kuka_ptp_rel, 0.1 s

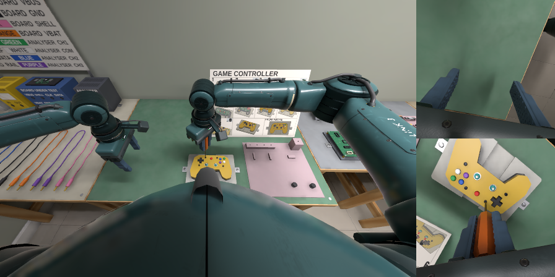R joints 83 14 -93 98 84 -87 -143, 401 9 123, -1 -1 -100, -73 68 0, 19. L joints 74 67 -84 128 80 -87 -31, 349 256 128, 0 0 -100, -100 2 0, 74. Torso joints 418. Base. Head 0 52. Camera 105 0 535, 62 0 -78, -1 -100 0

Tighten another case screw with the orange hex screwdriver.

R: GRIP(0.0)
